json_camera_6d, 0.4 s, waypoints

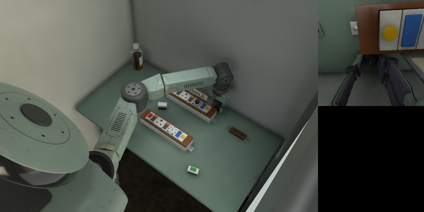R 272 5 1379, 8 53 84, -75 -52 41, 29. Base. Camera 1130, -1 -60 -80
{"arm": {"position": [0.272, 0.005, 1.379], "rotation": [-0.657, 0.664, -0.357, -0.749, -0.523, 0.406], "gripper": 0.029}, "base": [0.000, 0.000, 0.000]}

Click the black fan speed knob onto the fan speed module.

{"arm": {"position": [0.272, 0.004, 1.378], "rotation": [-0.657, 0.664, -0.357, -0.749, -0.523, 0.406], "gripper": 0.009}, "base": [0.000, 0.000, 0.000]}
